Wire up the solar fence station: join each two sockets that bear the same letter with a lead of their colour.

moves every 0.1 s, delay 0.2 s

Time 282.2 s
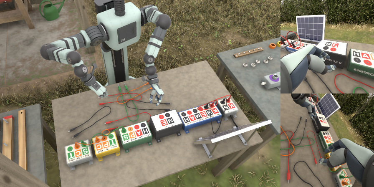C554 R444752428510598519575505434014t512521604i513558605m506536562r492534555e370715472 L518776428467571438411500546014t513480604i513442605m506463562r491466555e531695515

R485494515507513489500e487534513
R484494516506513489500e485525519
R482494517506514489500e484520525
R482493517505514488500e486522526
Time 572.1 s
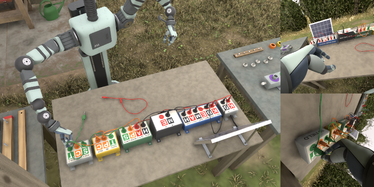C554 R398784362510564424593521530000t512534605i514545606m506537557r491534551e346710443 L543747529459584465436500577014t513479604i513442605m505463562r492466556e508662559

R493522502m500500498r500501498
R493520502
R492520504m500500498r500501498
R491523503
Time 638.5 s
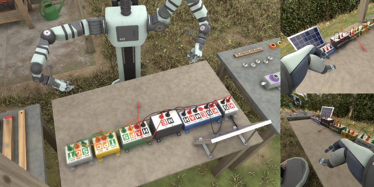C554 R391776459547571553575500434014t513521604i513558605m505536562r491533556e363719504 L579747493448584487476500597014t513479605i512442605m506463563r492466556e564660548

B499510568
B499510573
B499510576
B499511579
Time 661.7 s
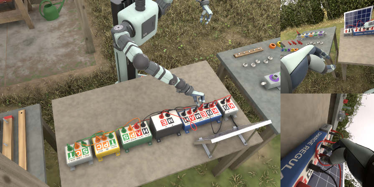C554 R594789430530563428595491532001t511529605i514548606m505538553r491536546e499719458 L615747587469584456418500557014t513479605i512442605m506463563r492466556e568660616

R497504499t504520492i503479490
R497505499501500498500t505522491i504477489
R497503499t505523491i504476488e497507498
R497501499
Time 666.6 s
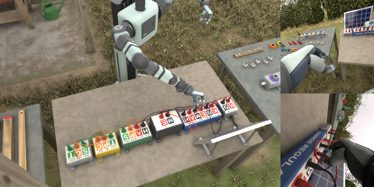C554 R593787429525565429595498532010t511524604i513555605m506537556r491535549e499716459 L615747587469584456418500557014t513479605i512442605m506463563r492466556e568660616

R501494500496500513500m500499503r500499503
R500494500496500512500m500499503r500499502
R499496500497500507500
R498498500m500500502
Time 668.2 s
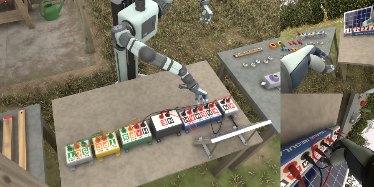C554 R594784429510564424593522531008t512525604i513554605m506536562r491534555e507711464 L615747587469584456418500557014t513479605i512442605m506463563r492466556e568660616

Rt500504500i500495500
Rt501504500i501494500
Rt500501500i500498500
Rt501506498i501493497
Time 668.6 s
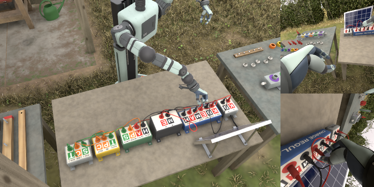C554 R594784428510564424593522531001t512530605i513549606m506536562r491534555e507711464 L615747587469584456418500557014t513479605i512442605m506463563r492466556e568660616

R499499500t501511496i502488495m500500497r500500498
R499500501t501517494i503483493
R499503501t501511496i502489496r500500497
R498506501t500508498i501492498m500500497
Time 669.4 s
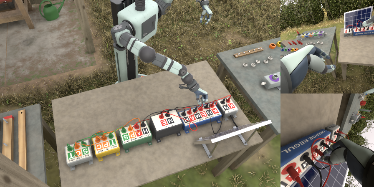C554 R594785429511563423593521530000t512531604i514546605m506537557r491534551e508712464 L615747587469584455418500557014t513479605i512442605m506463563r492466556e568660616

R493520499t504517494i503485494m500500498r500501498
R492523498t504519493i503484493m500501498r500501498
R491523497r500501498
R490525496
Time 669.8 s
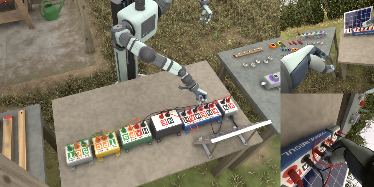C554 R595787430512563423593519531000t511530605i515544605m506537554r491535549e508713464 L615747588469584455418500557014t513479605i512442605m506463563r492466556e568660616

R490525495t504519493r500501499
R489524495
R491518495
R494511495
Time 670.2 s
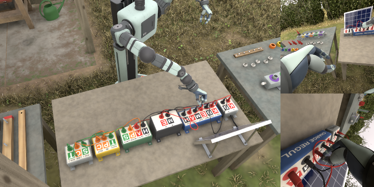C554 R595787430513562423593518531000t510530605i514544605m506538553r491536547e508714464 L615747588469584455418500557014t513479605i512442605m506463563r492466556e568660616

R496504496e501502500
R498498496
R498498496
Rt503516494i503486494
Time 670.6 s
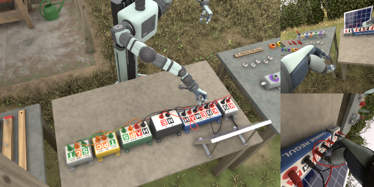C554 R595787430511564424593521531000t511531605i514544605m506538553r491536547e508713464 L615747587469584456418500557014t513479605i512442605m506463563r492466556e568660616

R497499498t502510497i502491497
Rt501508498i501493498m500499502r500499502
hold
Rt500503498i500497498m500499504r500499503
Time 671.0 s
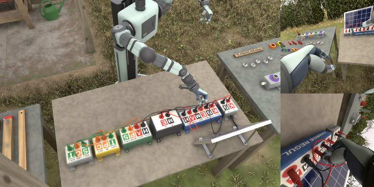C554 R595786429511564424593521531000t513532605i514545606m506538553r491536547e508712464 L615747587469584456418500557014t513479605i512442605m506463563r492466556e568660616

Rt500495499i500506499m500500505r500499505
Rt500489500i499511500m500499506r500499506
Rt500489500i499512500m500499503
Ri499511500m499500502
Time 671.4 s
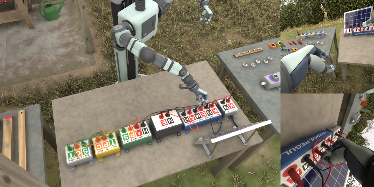C554 R594786429510564424593522531002t513528604i513550605m506536559r491534553e508712464 L615747587469584456418500557014t513479605i512442605m506463563r492466556e568660616

Rt500497500i500504500m499501502
hold
Ri500498500
hold
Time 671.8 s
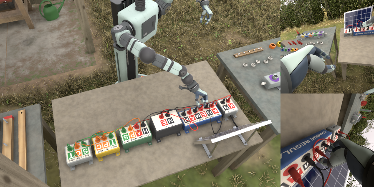C554 R594786429510564424593522531015t513521604i513559605m505537562r491534555e508712464 L615747587469584456418500557014t513479605i512442605m506463563r492466556e568660616

R499498501
R498493506
R497486512
R495478520
R494472528
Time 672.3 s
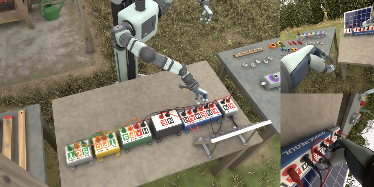C554 R594784431510564424593522531014t513521604i513558605m505537562r491534555e507710464 L615747587469584456418500557014t513479605i512442605m506463563r492466556e568660616

R494470535
R494471538
R493475539e501481510
R493478538e503484510
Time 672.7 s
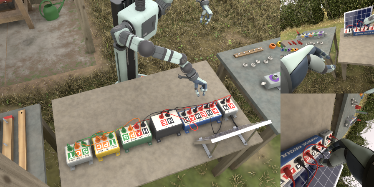C554 R592772446511564424593521531014t513521604i513558605m505537562r491534555e506699467 L615747587469584456418500557014t513479605i512442605m506463563r492466556e568660616

R494483533e504487510
R495488526
R496495514
R498498504
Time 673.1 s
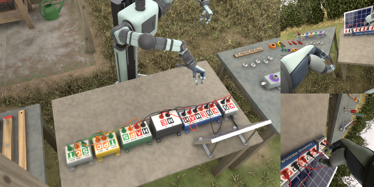C554 R590764460511564424593521531014t513521604i513558605m505537562r491534555e506693471 L615747587469584456418500557014t513479605i512442605m506463563r492466556e568660616

hold
hold
hold
hold
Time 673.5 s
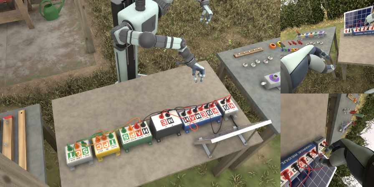C554 R590764461510564424593521531014t513521604i513558605m505537562r491534555e507692472 L615747587469584456418500557014t513479605i512442605m506463563r492466556e568660616

hold
hold
hold
hold
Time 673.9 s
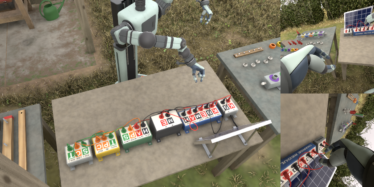C554 R590764461510564424593521531014t513521604i513558605m505537562r491534555e507692472 L615747587469584456418500557014t513479605i512442605m506463563r492466556e568660616

hold
hold
hold
hold
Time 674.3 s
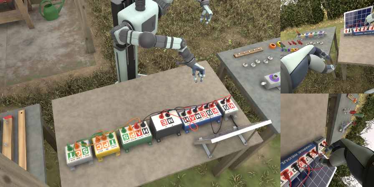C554 R590764461510564424593521531014t513521604i513558605m505537562r491534555e507692472 L615747587469584456418500557014t513479605i512442605m506463563r492466556e568660616

done
